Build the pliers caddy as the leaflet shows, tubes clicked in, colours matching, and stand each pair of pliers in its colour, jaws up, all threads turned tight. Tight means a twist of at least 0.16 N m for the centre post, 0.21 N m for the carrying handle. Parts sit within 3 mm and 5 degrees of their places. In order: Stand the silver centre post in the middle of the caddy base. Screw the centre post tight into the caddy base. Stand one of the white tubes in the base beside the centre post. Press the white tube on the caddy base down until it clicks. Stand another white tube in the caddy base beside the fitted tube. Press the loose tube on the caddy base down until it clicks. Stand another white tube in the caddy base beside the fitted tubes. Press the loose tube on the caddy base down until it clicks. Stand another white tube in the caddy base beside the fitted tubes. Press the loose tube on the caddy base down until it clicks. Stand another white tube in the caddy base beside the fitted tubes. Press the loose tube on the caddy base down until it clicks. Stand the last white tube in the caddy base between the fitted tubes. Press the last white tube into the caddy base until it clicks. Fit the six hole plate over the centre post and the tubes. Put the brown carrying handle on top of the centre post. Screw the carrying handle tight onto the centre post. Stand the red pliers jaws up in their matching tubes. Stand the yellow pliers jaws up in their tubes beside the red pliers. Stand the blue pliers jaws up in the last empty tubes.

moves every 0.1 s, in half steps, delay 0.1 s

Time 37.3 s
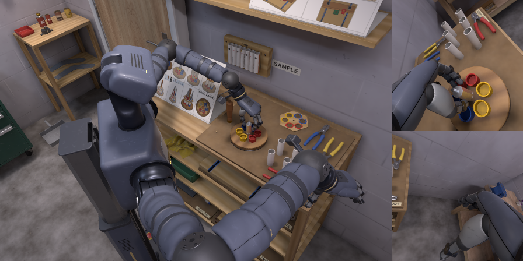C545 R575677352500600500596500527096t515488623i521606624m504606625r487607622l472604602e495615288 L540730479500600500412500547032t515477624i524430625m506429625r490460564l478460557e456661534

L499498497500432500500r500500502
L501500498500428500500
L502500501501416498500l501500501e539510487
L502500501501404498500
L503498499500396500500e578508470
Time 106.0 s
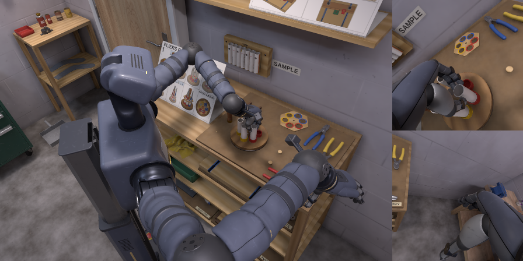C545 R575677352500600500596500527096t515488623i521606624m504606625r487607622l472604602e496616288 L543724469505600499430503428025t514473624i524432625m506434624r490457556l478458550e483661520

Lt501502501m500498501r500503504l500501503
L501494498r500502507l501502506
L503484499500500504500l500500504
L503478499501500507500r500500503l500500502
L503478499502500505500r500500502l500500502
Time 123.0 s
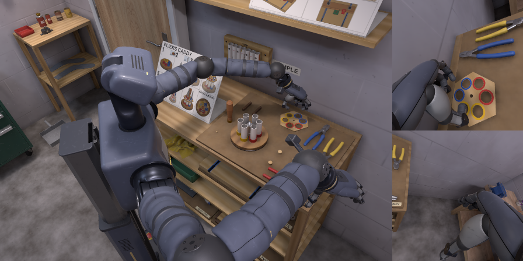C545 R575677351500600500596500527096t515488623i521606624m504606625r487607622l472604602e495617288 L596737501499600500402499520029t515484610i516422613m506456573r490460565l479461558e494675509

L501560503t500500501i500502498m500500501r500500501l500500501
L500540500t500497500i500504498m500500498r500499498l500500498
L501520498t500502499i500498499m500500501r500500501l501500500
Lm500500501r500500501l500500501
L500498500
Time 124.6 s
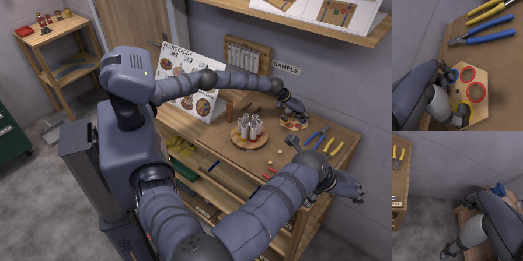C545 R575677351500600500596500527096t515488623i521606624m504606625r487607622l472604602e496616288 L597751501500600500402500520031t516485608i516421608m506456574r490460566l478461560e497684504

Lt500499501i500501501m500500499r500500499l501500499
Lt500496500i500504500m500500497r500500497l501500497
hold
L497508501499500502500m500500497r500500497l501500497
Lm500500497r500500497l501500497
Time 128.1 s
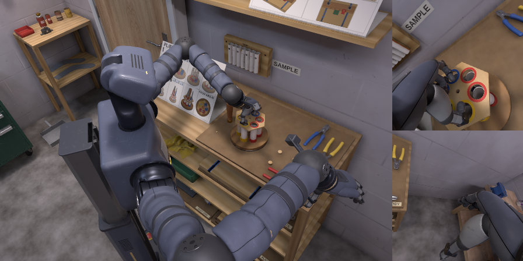C545 R575677352500600500596500527096t515488623i521606624m504606625r487607622l472604602e495616288 L541721479502600498432500427029t516483608i516423609m506455563r490458556l478458551e476657525

L498502499496502494500
L497502501496502494500
L499502502496502494500
L500502500
L498506499499500497500
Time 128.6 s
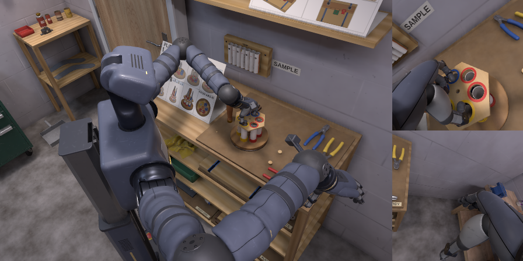C545 R575677352500600500596500527096t515488623i521606624m504606625r487607622l472604602e495616288 L541722479507600495431501428029t516483608i516423609m506455563r490458556l478458551e473658527

L498510499
L500512500
L500510500
hold
L500502500t500495499i501505498r500499500
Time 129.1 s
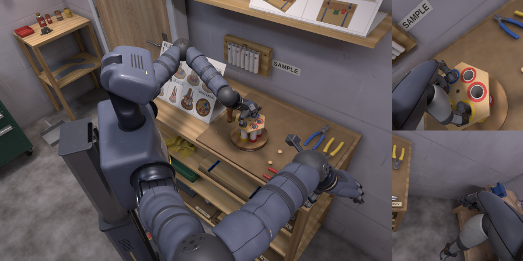C545 R575677352500600500596500527096t515488623i521606624m504606625r487607622l472604602e495616288 L541724478508600495431501428029t516483607i516422608m506455563r490457556l478458551e473659527

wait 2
Lt500498499i500503499
Lt500500501i500500501r500501500
Lt500502501i500499503
Lt499503502i499497505
hold
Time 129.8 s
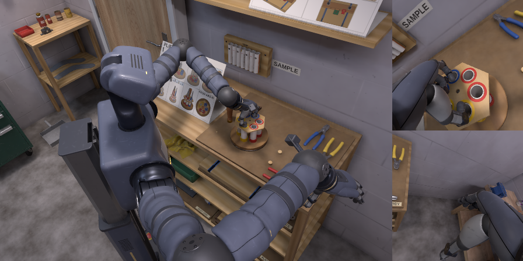C545 R575677351500600500596500527096t515488623i521606624m504606625r487607622l472604602e495616288 L541724478508600495431501428030t516484608i516422610m506455563r490458556l478458551e473659527

hold
Lt500501500
L501504503t500501500i500496503
L501496503i500495503
L499484502i500494503
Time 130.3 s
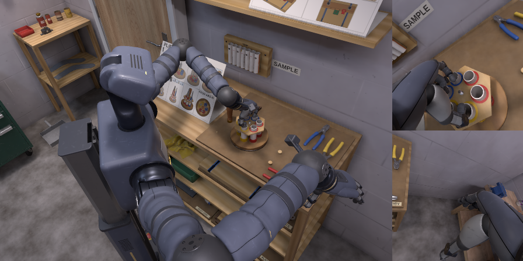C545 R575677351500600500596500527096t515488623i521606624m504606625r487607622l472604602e495616288 L541723478508600495431502428032t515486609i515422613m506455563r490458556l478458551e473659527

L502470501501500503500
L503458499504500506500t500501502i500501497m500501504r500501502l500501501e504468495
L501456498507500510500m500500506r500501506l501502505e511466490
L501464498507500512500t500501501i500502497m500500506r500501506l500502504
L501476498505500509500m500500506r500501503l500500504
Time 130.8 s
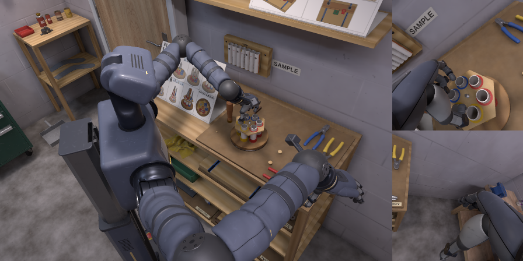C545 R575677351500600500596500527096t515488623i521606624m504606625r487607622l472604602e495616288 L540714478503600498431501428035t515487611i515419612m506456568r490459560l478460554e475653525

L503490499503500504500m500501505r500500502l500501504
Lr500500502l501501504
Lm500500502r500500502
Lr500500502
Lt500500501i500499502l500500501
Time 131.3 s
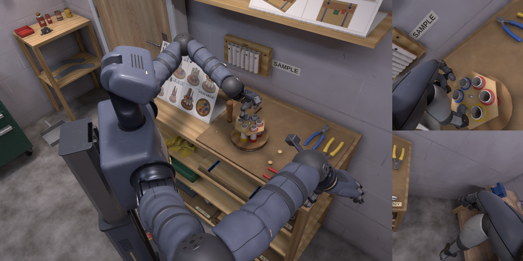C545 R575677352500600500596500527096t515488623i521606624m504606625r487607622l472604602e495616288 L541712478500600500431500428035t515488611i515419612m506456574r490459565l479461559e476652525

Lt501504507i501493508m499499512
Lt502512512i503484513m499487534
Lt501519511i506481510m499456547r500500501
Lt499519505i507487504m501443536
Lt501513501i504495501m501454516
Lt499506500i503496500m501476502
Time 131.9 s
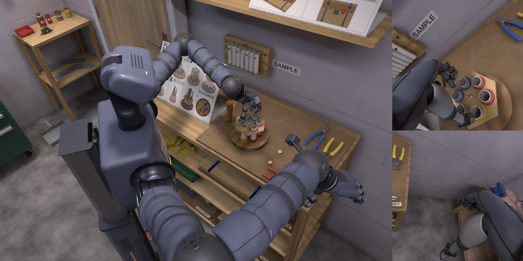C545 R575677352500600500596500527096t515488623i521606624m504606625r487607622l472604602e495616288 L541712478500600500431500428091t516509623i522398625m505409625r490459566l478461560e476652525

hold
hold
hold
L488494516t499488502i500508501m500507500
L475490535t500483502i500512501m500511500
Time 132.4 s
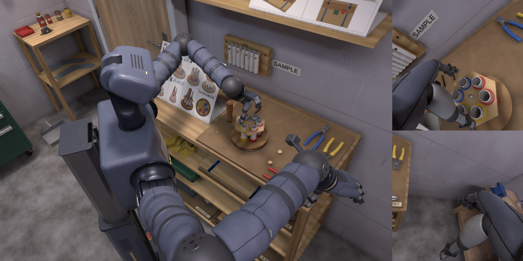C545 R575677352500600500596500527096t515488623i521606624m504606625r487607622l472604602e495616288 L541712479500600500431500428096t515512623i524396625m506395626r490459566l479461560e474652526

L471486544t500485501m500511500
L470486546t500490500i500504498m500511500
L470486546t500490500i500506499m500512500
L470488546t500487500i500510500m500512500
L471488544i500511500m500512500e440500520
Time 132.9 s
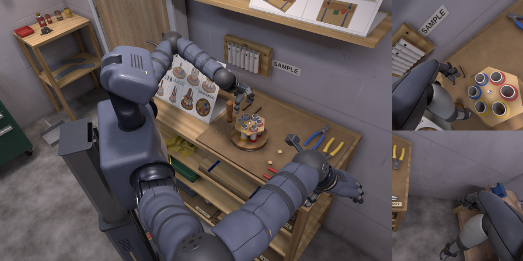C545 R575677352500600500596500527096t515488623i521606624m504606625r487607622l472604602e495616288 L533709491500600500431500428062t515490625i524412626m506414626r490459566l479461560e459653533

L469486543t500497500i500511500m500505500e439498518
L468486545t500498500i500504500m500505500
L470488546t500502500m500501500
L472496542t500496499i500501499m500504499r500500499l500500499
L476504537t500499500i500503500m500502500r500500501l501500500
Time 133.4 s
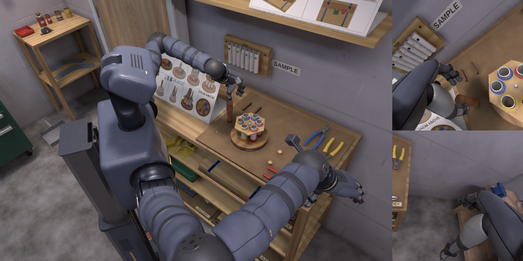C545 R575677352500600500596500527096t515488623i521606624m504606625r487607622l472604602e496616288 L524706504500600500431500428045t515483625i524422626m506423625r490459566l478461560e443655537

L482516529t500496499m500502499r500501500
L487524518t500501500i500501500m501500500r500500501
L493528510t500501500
L496526503
L500516500
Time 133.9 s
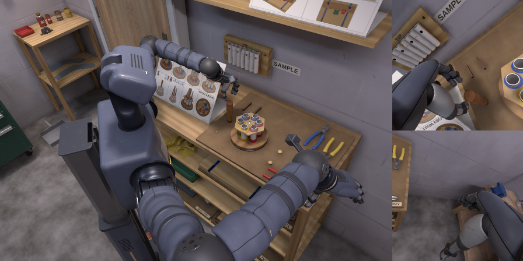C545 R575677352500600500596500527096t515488623i521606624m504606625r487607622l472604602e496616288 L521711509500600500431500428042t515482624i524425625m507425625r490460566l479461560e437658537

L500504500500502500500
hold
hold
L501512498
L501526498
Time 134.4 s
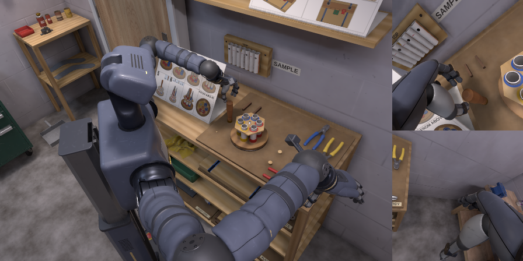C545 R575677352500600500596500527096t515488623i521606624m504606625r487607622l472604602e495616288 L521712509500600500430500428042t515482624i524425625m507425625r490460566l479461560e437659537

L501534498
L501534498t500496500i500504500m499504500
L500530500t500495500i500505500m499505500
L500526500500498500500t500495500i500505500m500505500
L498516499t500496500i500505500m500505500
